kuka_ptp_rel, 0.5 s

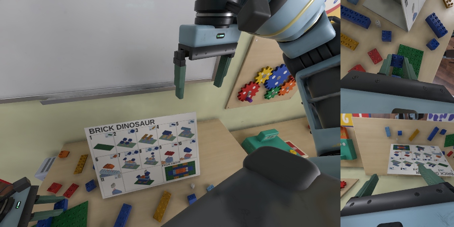R joints 141 48 -72 113 -57 115 -105, 368 -226 432, 0 0 -100, 0 100 0, 110. L joints 94 67 -88 108 -76 56 -58, 443 259 65, 1 -53 -85, -100 -2 1, 30. Torso joints 426. Base. Camera 178 -40 564, 67 -36 -65, -47 -88 0

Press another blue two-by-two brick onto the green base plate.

L: PTP_REL {A1 -2.41, A2 -0.06, A3 -0.69, A4 -0.25, A5 -0.58, A6 -1.07, A7 -3.92}
L: GRIP(0.2)
